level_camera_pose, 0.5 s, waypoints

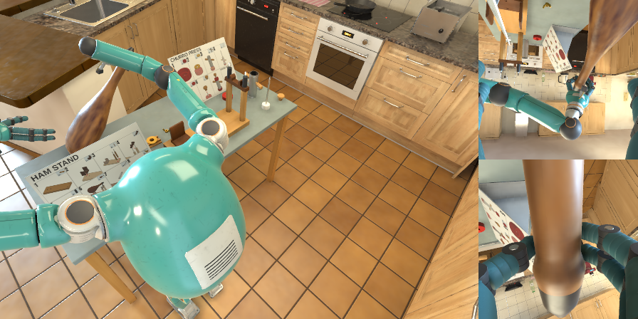R -509 660 1148, 14 69 71, -85 -29 44, 33, tips 0 -25 145, 12 24 146, -12 26 147. L -659 633 680, 46 49 74, -85 1 52, 126, tips 0 75 146, 12 -74 147, -12 -74 147. Base. Camera 1788, 3 75 66, 100 -5 0
R373665537514569571415471544033t500500500i500500500m500500500 L335658420546549574415501552126t500500500i500500500m500500500 B500500500

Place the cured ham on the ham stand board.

R363654529495552585410460519018t500523491i500482494m500481494 L336658420545550574415500552126m500501500
